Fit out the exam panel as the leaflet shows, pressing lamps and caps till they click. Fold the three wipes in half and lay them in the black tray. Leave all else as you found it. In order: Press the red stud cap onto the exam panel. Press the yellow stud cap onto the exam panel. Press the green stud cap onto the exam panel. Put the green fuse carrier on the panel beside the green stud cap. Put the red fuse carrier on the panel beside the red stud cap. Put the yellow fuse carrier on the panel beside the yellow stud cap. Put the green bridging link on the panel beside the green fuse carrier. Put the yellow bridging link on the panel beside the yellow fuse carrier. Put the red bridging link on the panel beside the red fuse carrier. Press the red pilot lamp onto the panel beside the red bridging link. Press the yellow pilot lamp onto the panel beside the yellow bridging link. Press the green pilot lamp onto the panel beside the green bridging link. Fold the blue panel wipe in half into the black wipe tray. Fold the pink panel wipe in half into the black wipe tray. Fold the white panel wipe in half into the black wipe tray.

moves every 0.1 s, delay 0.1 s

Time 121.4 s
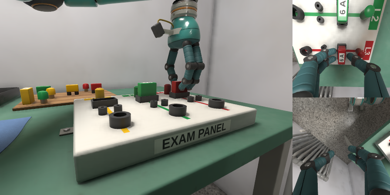C512 R592488291500600500403500526034t500474645i512525646m488525647e628440226 L520510338501600499458501591027t500522645i512479647m488478647e447461326 E514512

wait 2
L500499500
L500498500
L500494500
L499489500
L497483500
L494480501501501500500
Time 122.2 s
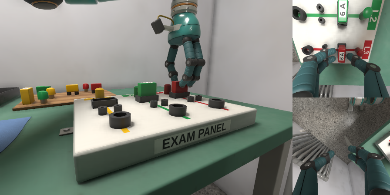C512 R592488291500600500403500526034t500474645i512525646m488525647e628440226 L520506338501600499458501591027t500522645i512479647m488478647e446459326 E514512

L487483501501505501500
L480489501500509501500
L472494502499513500500
L466497502500516500500
L462499502500517500500
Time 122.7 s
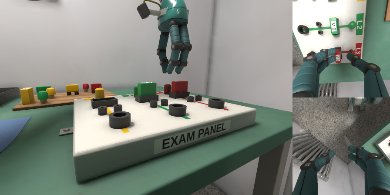C512 R592488291500600500403500526034t500474645i512525646m488525647e628440226 L509499339500600500473500596027t500522645i512479647m488478647e435457325 E514512

L461500502499517500500
L460499503499517500500
L460499503500517500500
L460499502500518500500
L460499502500518501500
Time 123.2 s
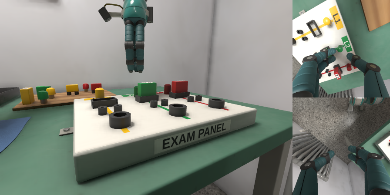C512 R592488291500600500403500526034t500474645i512525646m488525647e628440225 L487499341501600500506500600027t500522645i512479647m488478647e415458321 E514512

L460499502500517501500
L460499502500517500500
L460500503499517500500
L460500503499518500500
L460501503500518500500
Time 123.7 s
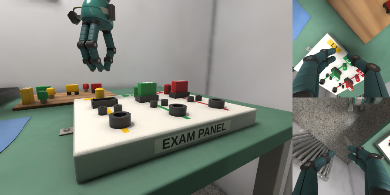C512 R592488291500600500404500526034t500474645i512525646m488525647e628440225 L465499342500600500538500593027t500522645i512479647m488478647e397458312 E514512

L460501502500517500500e473494478
L460501502500517501500
L460500503500518500500
L460501503500518500500
L460501502500518500500
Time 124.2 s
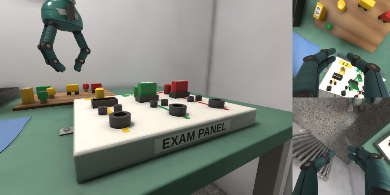C512 R592488291500600500404500526034t500474645i512525646m488525647e628440226 L445499344500600500564500577027t500522645i512479647m488478647e385456302 E514512

L461501502500517500500
L463501503500517500500
L469502502500517500500
L475503502500515500500
L478507501500510501500
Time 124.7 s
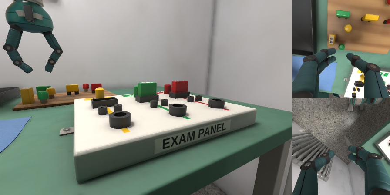C512 R592488291500600500404500526034t500474645i512525646m488525647e629440226 L425500345501600500585499553027t500522645i512479647m488478647e376453290 E514512

L480510501500505501500
L486511501500503500500
L492509501500502500500
L496506500500501500500
L498503500500501500500
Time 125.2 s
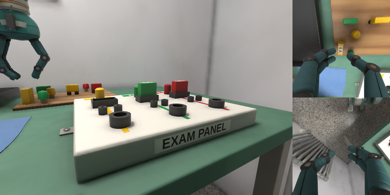C512 R592488291500600500404500526034t500474645i512525646m488525647e629440226 L416505346500600500590500543027t500522645i512479647m488478647e373452285 E514512

hold
hold
L500505500
L500511500
L500516499
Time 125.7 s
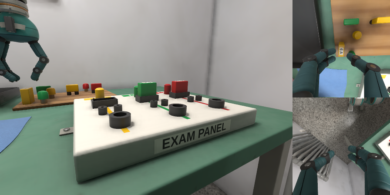C512 R592488291500600500404500526034t500474645i512525646m488525647e628440226 L416506346500600500591500542027t500522645i512479647m488478647e373452285 E514512

L500519499
L500517499
L500513499
L500507500
hold
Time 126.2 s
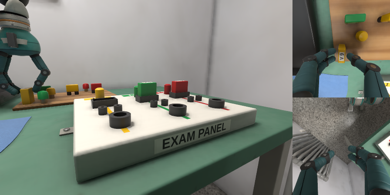C512 R592488291500600500403500526034t500474645i512525646m488525647e628440226 L416515346500600500591500542027t500522645i512479647m488478647e372453285 E514512

L500500500
hold
Lt500496500i500504500m500505500
Li500505500m500506500
Lt500495500i500505500m500506500
Lt500495500i500505500m500506499
Lt500495500i500505500m500506499
